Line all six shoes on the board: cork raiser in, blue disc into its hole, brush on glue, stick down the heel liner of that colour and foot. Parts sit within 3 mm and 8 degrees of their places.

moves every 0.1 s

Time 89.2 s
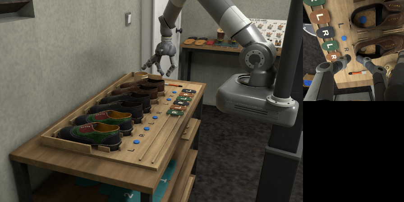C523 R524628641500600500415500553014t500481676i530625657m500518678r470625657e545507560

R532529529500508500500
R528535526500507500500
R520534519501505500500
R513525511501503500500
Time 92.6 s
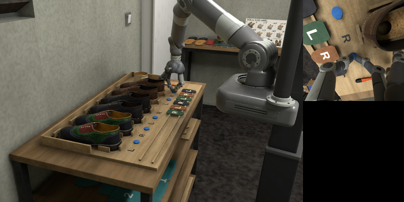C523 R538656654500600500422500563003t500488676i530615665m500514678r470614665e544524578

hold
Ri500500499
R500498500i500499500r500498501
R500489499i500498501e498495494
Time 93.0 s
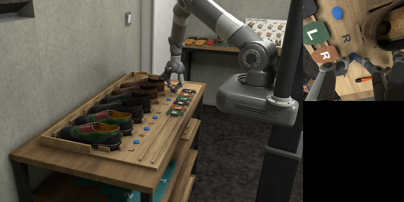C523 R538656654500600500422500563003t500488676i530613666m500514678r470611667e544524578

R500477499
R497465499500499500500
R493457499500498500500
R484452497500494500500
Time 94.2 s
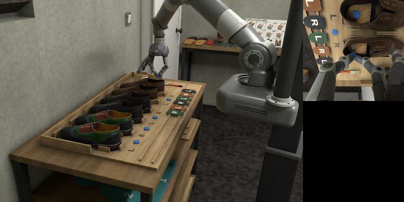C523 R512631648500600500407500536003t500488676i530611667m500514678r470610668e541515565

R487513498500495500500
R496509499
hold
R500500500500500501500
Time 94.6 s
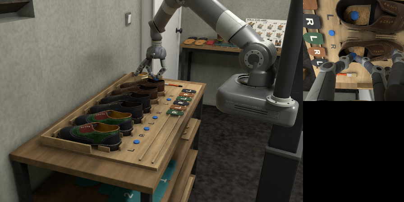C523 R510634648500600500406500533003t500488676i530611667m500514678r470610668e539518566

R500499500
hold
hold
R501510500
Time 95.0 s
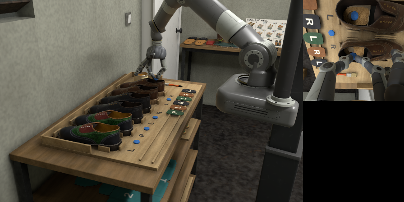C523 R510634648500600500406500533003t500488676i530611667m500514678r470610668e540517566

R501520500m500496499r500501500
R501522500t500502499i500501500r500502499
R500518500i500501499m500497499r500502499
R501512500i500502499r500502499
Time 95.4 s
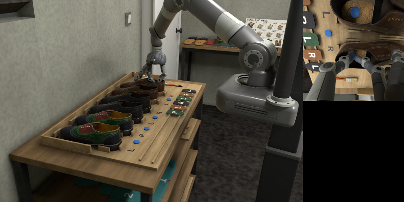C523 R510643648500600500406500533003t500488676i530612667m500514678r470612667e538521569

R500508500r500502499
Ri500502499
Ri500501499r500501499
Rt500500499i500503497m500498499r500503497
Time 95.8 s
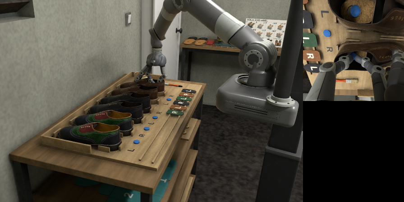C523 R510645648500600500406500533003t500488676i530614666m500514678r470614666e538522569

R500498500t500498500i500507494m500499500r500508494
R500495500t500497500i500510492r500510492
R500492500t500495500m500502500
R501488499t500496500i500505496m500502500r500504496
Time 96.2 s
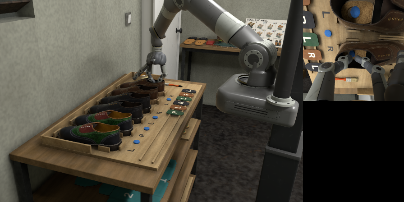C523 R510642648500600500406500533006t500484676i530623658m500514678r470623658e538521569

R500484500t500496500m500504500r500502498
R500479500t500497500
R500478500
R501486500
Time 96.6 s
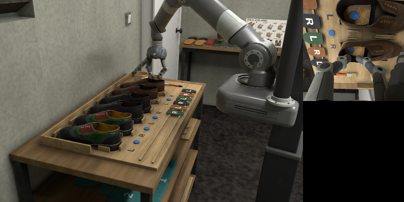C523 R510633648499600500406499533013t500481676i530625657m500517678r470624657e540517567

R500495500t500499500
hold
hold
R503497497500494500500e500497496
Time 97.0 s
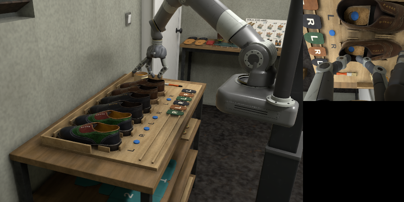C523 R510633648500600500405500532013t500480676i530625657m500517678r470624657e541516566

R505493493500487500500
R508489488500480500500
R511487486500474500500
R514489483500469499500
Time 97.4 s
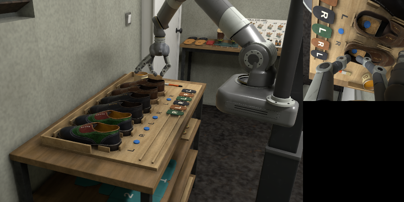C523 R514628642500600500400500498014t500480676i530625657m500517678r470624657e545510564

R514493481500465499500
R513496480500464500500
R514499481499464500500
R514505481499464500500
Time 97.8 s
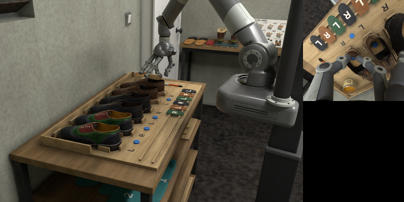C523 R520627634500600500416500446014t500480676i530625657m500517678r470624657e554501561

R514512481500465500500
R513521482500467499500e507496503
R512530483500470499500e502502507
R509533487500476500500e501506511
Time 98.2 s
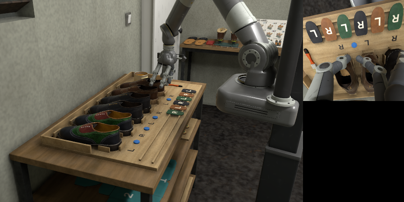C523 R526638626500600500451500413014t500480676i530625657m500517678r470624657e558499563

R508530490499481500500e500508512
R505521493500487500500
R503513495500493500500
R502505498500497500500
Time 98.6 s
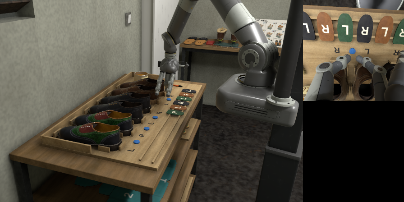C523 R528646623500600500467500406014t500480676i530625657m500517678r470624657e558502567

R501501500
hold
hold
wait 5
R501510501
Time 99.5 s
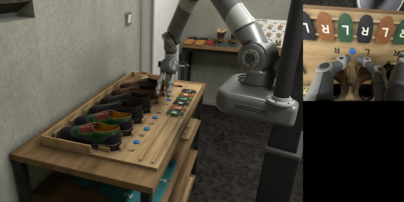C523 R528646623500600500467500406014t500480676i530625657m500517678r470624657e558502567

R501520501
R501522501
R501517501
R501512500
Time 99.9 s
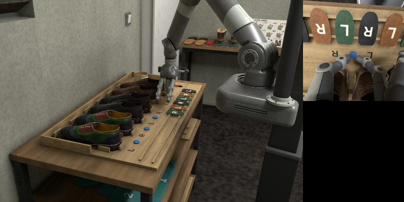C523 R528654624501600500467500406014t500480676i530625657m500517678r470624657e556506571

R500508500
hold
hold
Rt500504500m500495500
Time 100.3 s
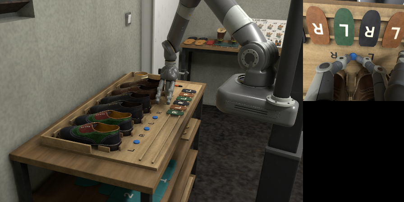C523 R528656624500600500467500406014t500480676i530625657m500517678r470624657e555508572

R500500499t500505500
Rm500495500
Rt500505500m500494500
Rt500505500m500494500
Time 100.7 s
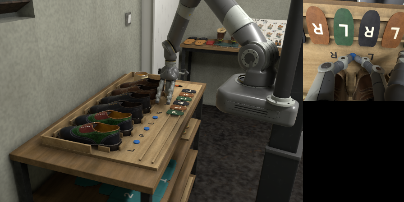C523 R528656624500600500467500406004t500485676i530625657m500512678r470624657e555507572

Rt500505500m500495500
Rt500502499i500498502m500495498r500499502
Ri500495505m500495497r500495504
Rt500502498i500494505r500493506
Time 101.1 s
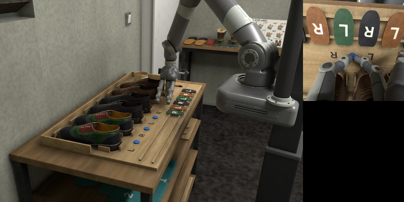C523 R528656624500600500467500406002t500485676i530623658m500511679r470623658e556507572

Ri500495504r500492506
R500500500i500496503r500494505
Ri500495504r500494505
Ri500494504r500495504
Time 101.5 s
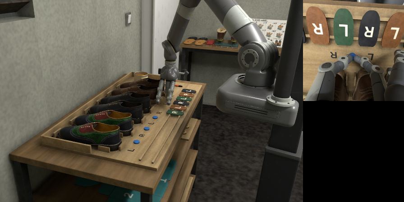C523 R528656624500600500467500406003t500485676i530617663m500511678r470615665e555507572

hold
hold
R500489500500501500500i500498501r500498501
R498477499500502500500
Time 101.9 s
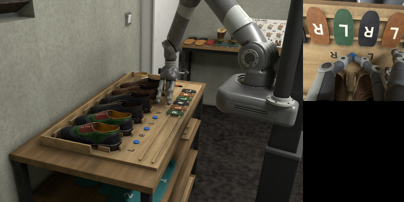C523 R528655624500600500467500406003t500485676i530612667m500511678r470611667e556506571

R495469495500506500500
R491465491500511500500
R485458487500517500500
R481454483500523500500e500480464
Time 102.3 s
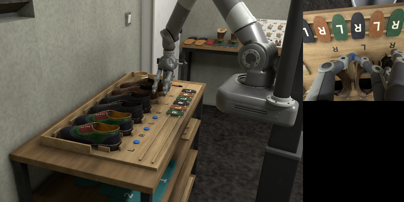C523 R524639620500600500452500412003t500485676i530611667m500511678r470610668e558498561

R477458479499527500500e497484464
R473467476499530500500
R471480475499533499500
R471492474500534499500
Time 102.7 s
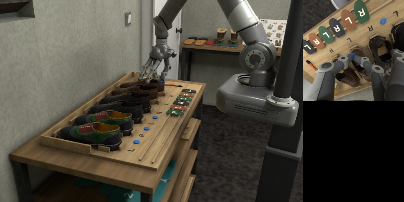C523 R513624610500600500418500443003t500485676i530611667m500511678r470610668e556493547

R470499473500535500500
R470503473500535500500
R471508474499534500500
R471513474499533500500
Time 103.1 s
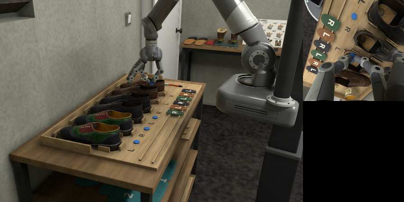C523 R500625598500600500400500492003t500485676i530611667m500511678r470610668e548495538

R475518477500530500500
R479519481500525500500e478514484
R486514487500517501500
R491509492500510501500
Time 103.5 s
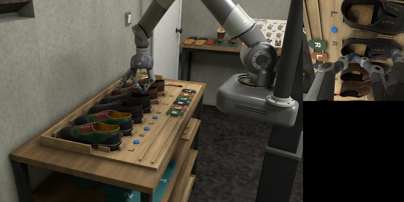C523 R490633590500600500404500529003t500485676i530611667m500511678r470610668e539501532

hold
R499501500500501500500
hold
hold
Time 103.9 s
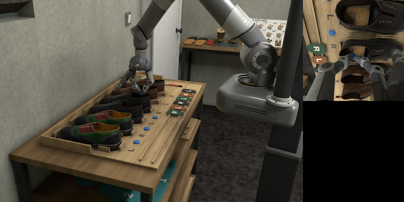C523 R489634589500600500406500533003t500485676i530611667m500511678r470610668e538501531

hold
R500510499
R498520499i500501500m500496498r500501499
R498522499i500502499r500502499
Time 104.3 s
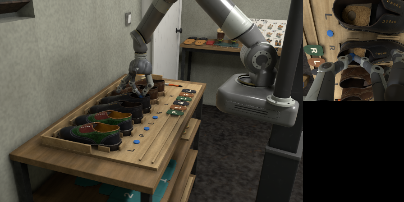C523 R489639589500600500406500533003t500485676i530612667m500511678r470610668e536504532

R499518500r500503498
R501512500i500501499
R500507500i500502499r500502499
R500504500t500502499m500497499
